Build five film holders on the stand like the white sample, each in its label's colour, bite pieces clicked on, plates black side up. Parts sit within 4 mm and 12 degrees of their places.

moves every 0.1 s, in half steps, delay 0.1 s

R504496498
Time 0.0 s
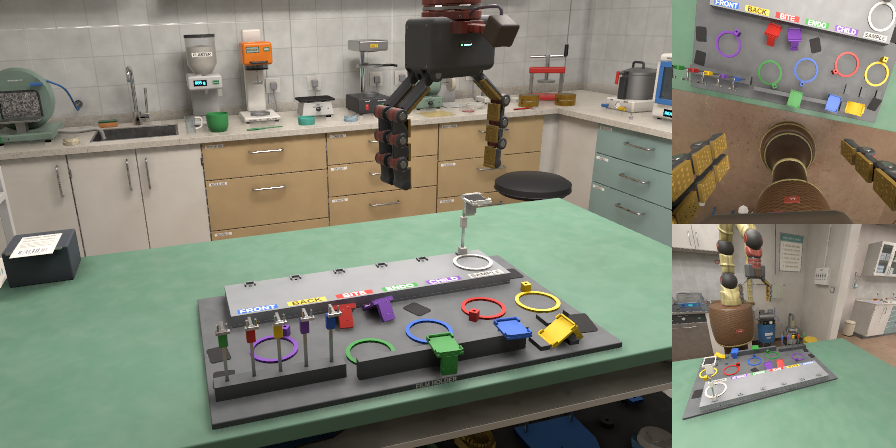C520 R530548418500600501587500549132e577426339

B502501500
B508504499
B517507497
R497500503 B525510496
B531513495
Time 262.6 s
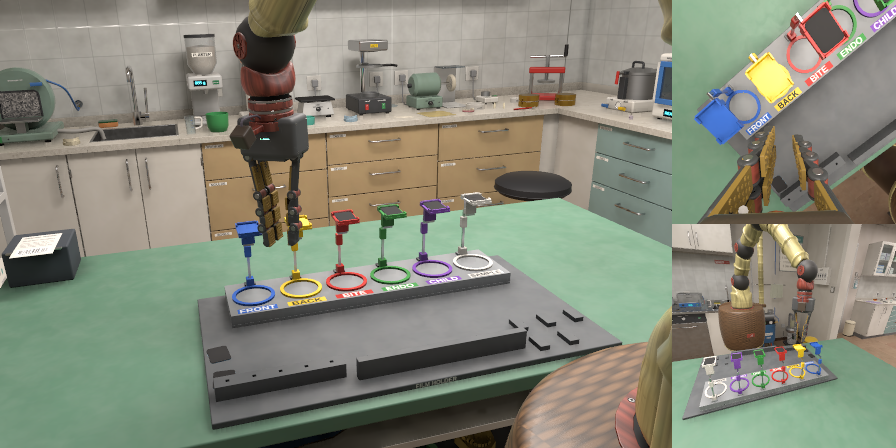C520 R473580459501600502591500458022e524450389

R427560429486556512500
R428564430488556513500
R432568432489554515500
R434570436492552514500
R444572445495544514500
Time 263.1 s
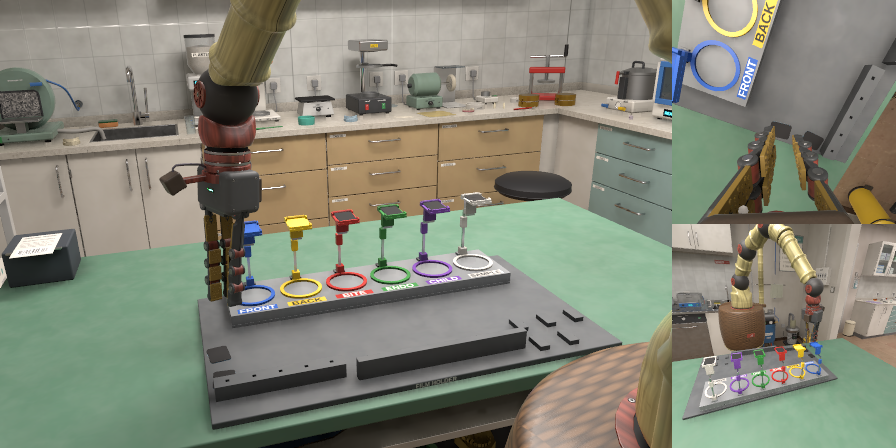C520 R452598439489599492556500417022e512459388

R457568458498534511500
R476558473497522509500
R491540489
R500520500500504503500
hold
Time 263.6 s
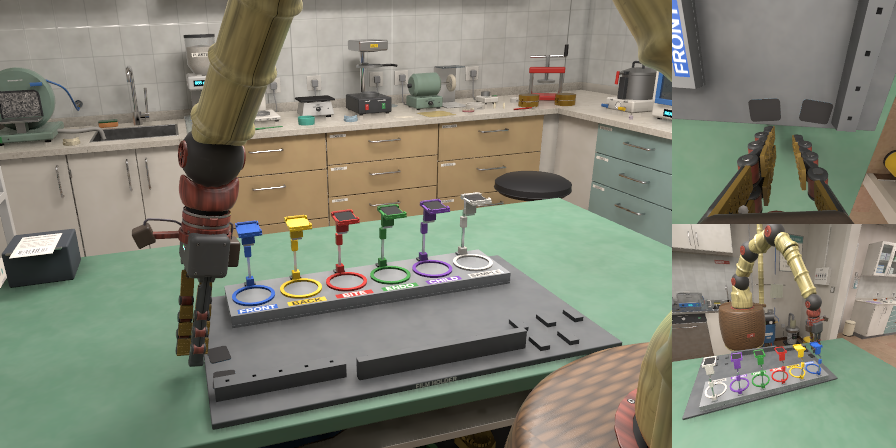C520 R444613431481598492537500407022e507466389

R503498500
hold
hold
hold
R503498500
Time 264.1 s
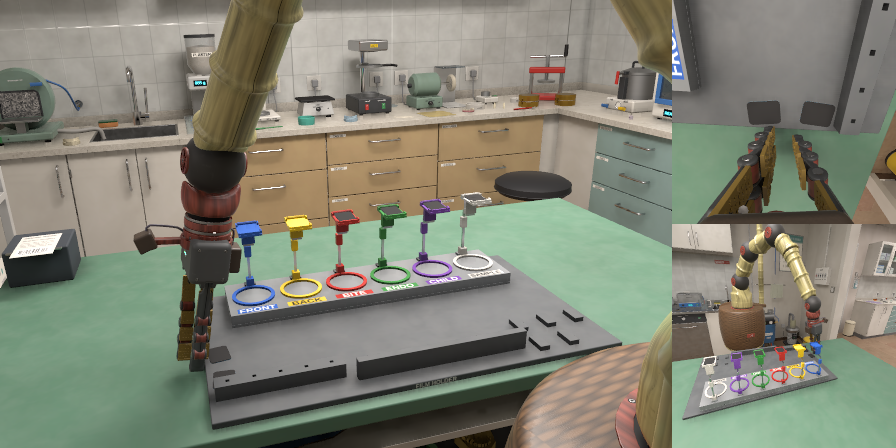C520 R444613432481598493537500407022e507466389

R503502500500498503500
R503504500
R504504501
R508500500500498500500
R514500500500492500500
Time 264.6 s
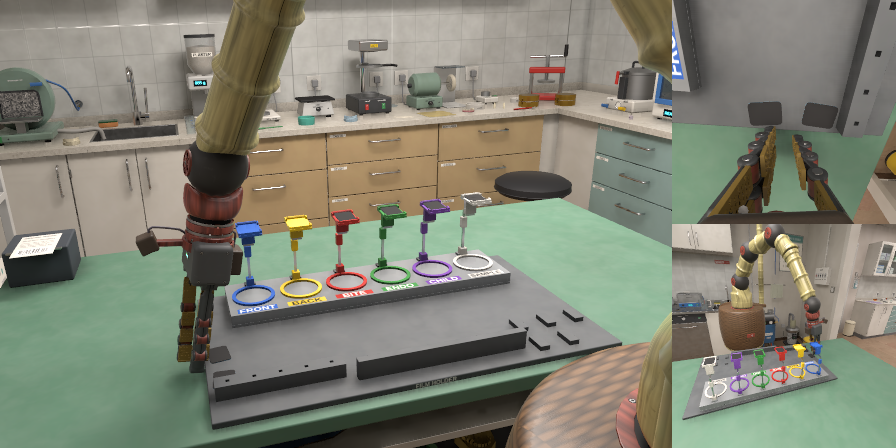C520 R444614432480598493538501407022e507467389

R524500501500478500500
R531500502500464500500
R534500502499456499500
R534500502499454499500
R534500504499452499500
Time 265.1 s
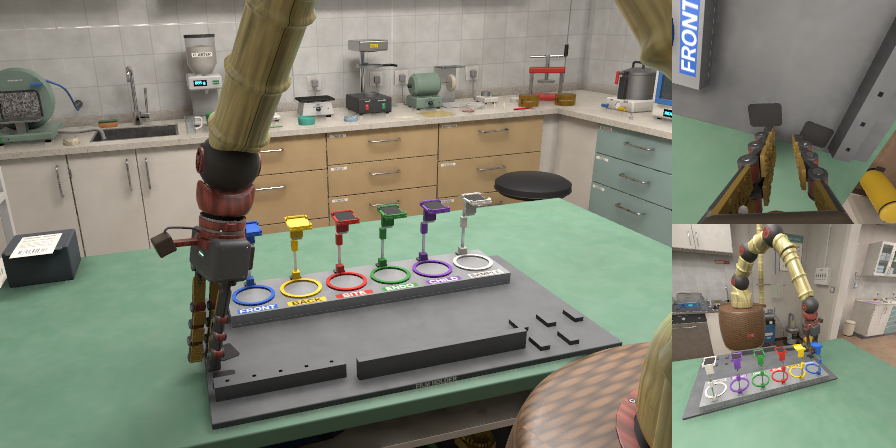C520 R450614433483598487563501423022e509467392

R533500509500452500500
R533500512501452499500
R530500514501454499500
R529500516499454499500
R528500517499454499500
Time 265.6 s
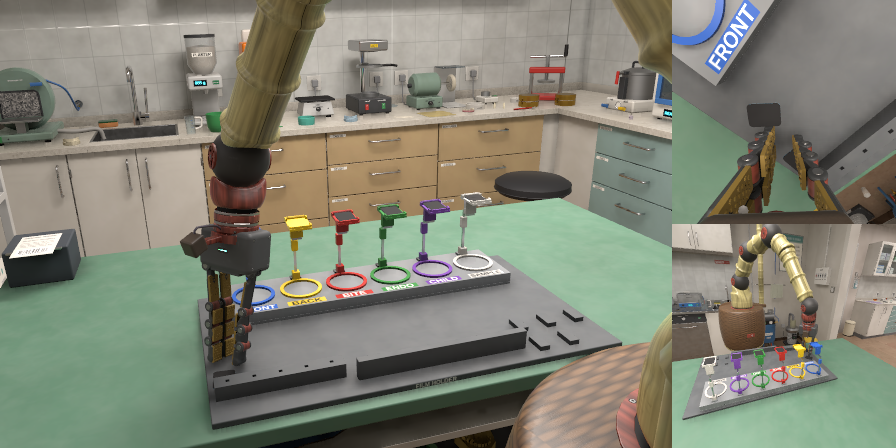C520 R456614435489598483587501451022e511468394

R525500520499454499500
R522500520500458500500
R518500516501470499500
R512500511501480499500
hold
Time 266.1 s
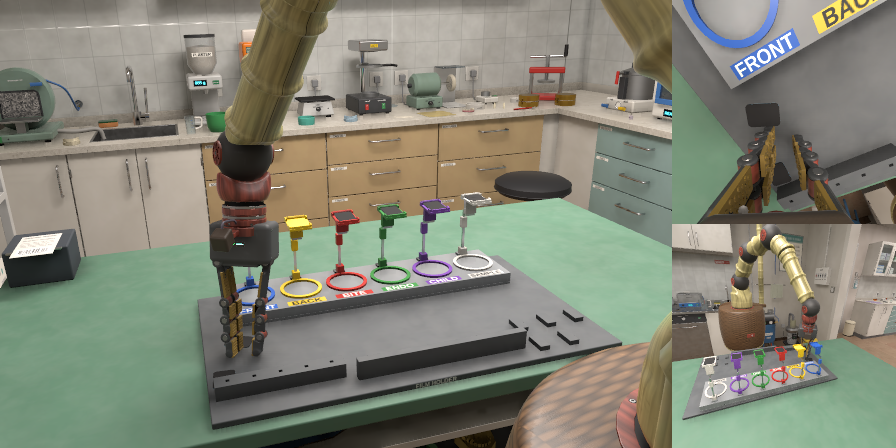C520 R461614440496598480599501485022e511471398

hold
R503500500
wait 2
R503498497
R501496496
R501490496500504500500
R504484496501508499500
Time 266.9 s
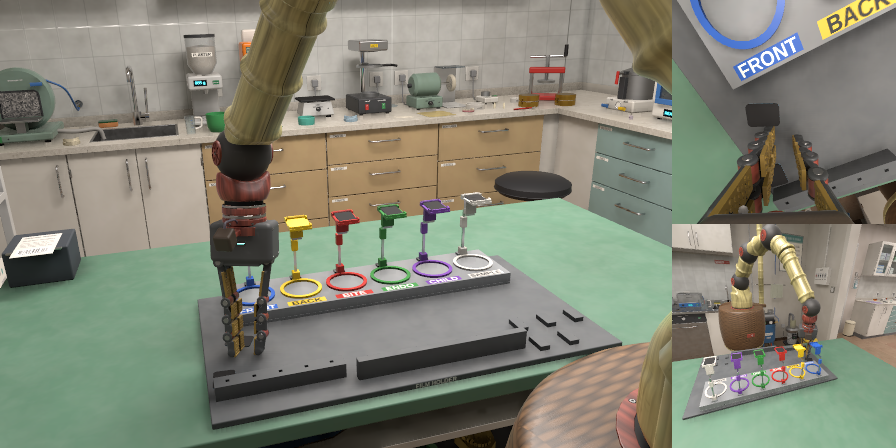C520 R461614440497598480599501486022e511471398

R504480498507524498500
R506484503511540497500
R507490504514552497500
R507492507514556494500
R507494507512558492500
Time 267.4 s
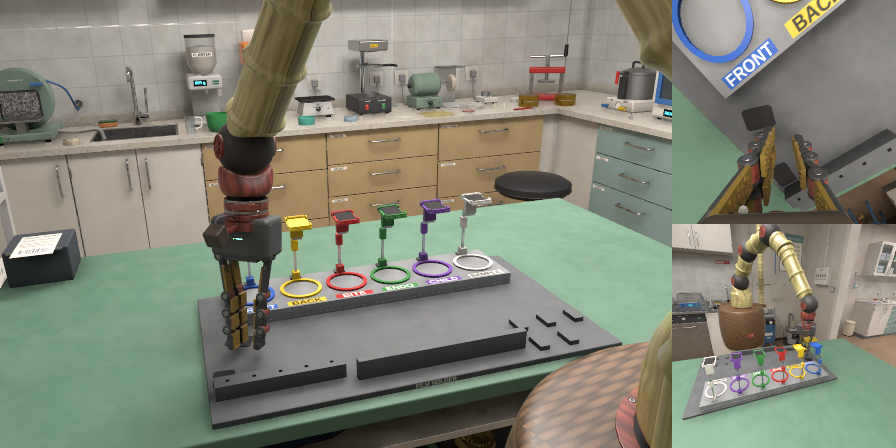C520 R462612441494599489591501458022e513466394

R509494505512558492500
R509494505512556490500
R509494505511556488500
R509496505509558487500
R510496504509558487500
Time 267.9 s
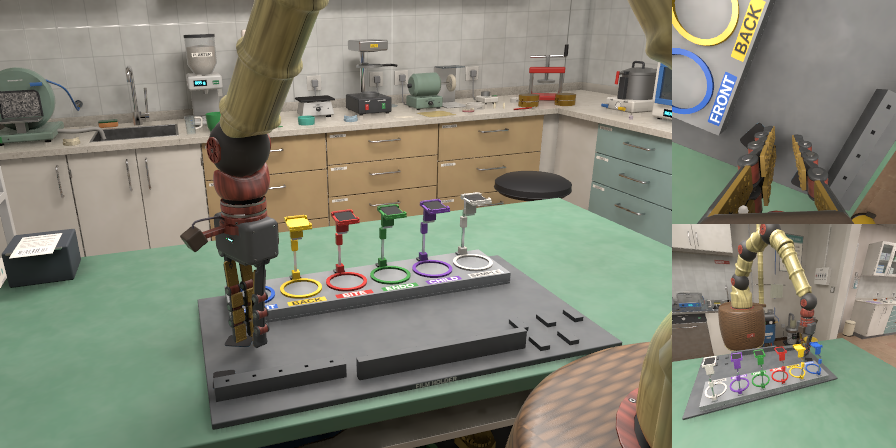C520 R464611443500600501559500420022e511464390

R510494504508558486500
R510496504505558486500
R512496505504558484500
R510498504504556484500
R509498503502552486500
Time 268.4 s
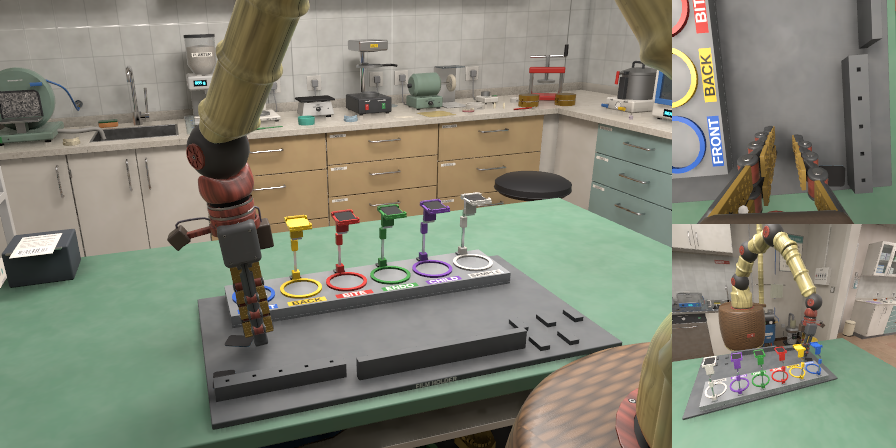C520 R465611444512599502518500402022e508466390

R507502501501544490500
R507506501500528494500
R506510500500512497500
Re485514516
R501500499
